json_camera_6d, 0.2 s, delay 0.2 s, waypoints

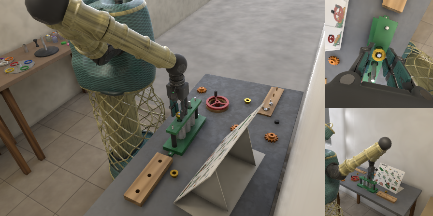R 75 17 1126, 9 80 59, -86 -24 46, 31. Base. Camera 862, -10 -80 -59
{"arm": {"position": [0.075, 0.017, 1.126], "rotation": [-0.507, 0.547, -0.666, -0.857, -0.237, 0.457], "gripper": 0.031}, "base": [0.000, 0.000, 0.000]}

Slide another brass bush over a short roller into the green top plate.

{"arm": {"position": [0.076, 0.029, 1.136], "rotation": [-0.506, 0.550, -0.664, -0.856, -0.225, 0.466], "gripper": 0.000}, "base": [0.000, 0.000, 0.000]}
